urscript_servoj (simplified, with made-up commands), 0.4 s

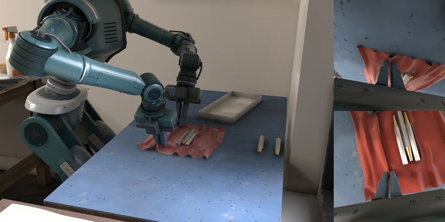R joints 70 85 -96 123 -88 50 -46, 334 -276 16, 9 42 -90, 98 -21 0, 6. L joints 66 13 -87 97 76 -65 -20, 367 -105 16, -9 -43 -90, 98 -19 -1, 7. Torso joints 318. Base. Camera 502 -1342 475, -13 94 -32, 99 15 1
right: servoj([1.2152, 1.4766, -1.6737, 2.1535, -1.5285, 0.8742, -0.8007])
right: rq_move(241)
left: servoj([1.1602, 0.2319, -1.5251, 1.6847, 1.3333, -1.1337, -0.3568])
left: rq_move(239)
set_torso([0.318])
set_base([0.000, 0.000, 0.0000])

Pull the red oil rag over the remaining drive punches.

right: servoj([1.2124, 1.4707, -1.6761, 2.1436, -1.5285, 0.8720, -0.8051])
right: rq_move(239)
left: servoj([1.1590, 0.2293, -1.5257, 1.6759, 1.3352, -1.1337, -0.3635])
left: rq_move(243)
set_base([0.000, 0.000, -0.0003])
